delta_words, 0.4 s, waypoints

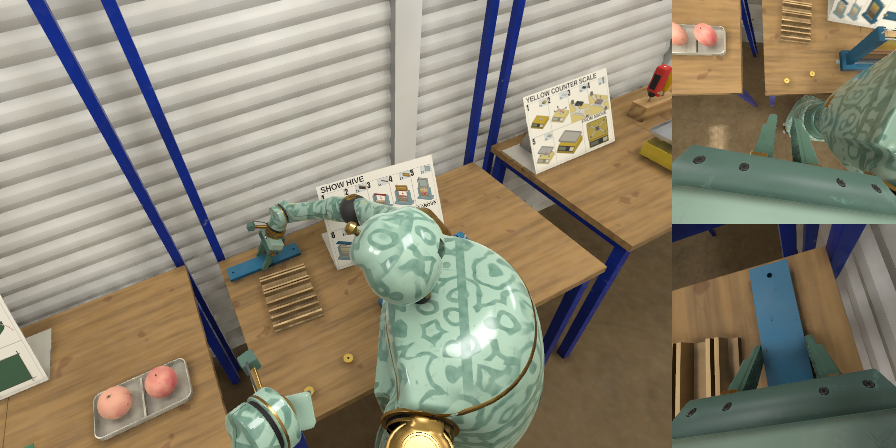R -369 1118 982, -48 85 -22, -41 0 91, 57. L -155 699 283, -9 88 46, 98 0 19, 20. Base. Camera 1139, -7 70 71, 100 9 0

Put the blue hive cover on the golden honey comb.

R right 1 up 78 tipaway 0 close 10 L up 1 tipaway 0 B500500501
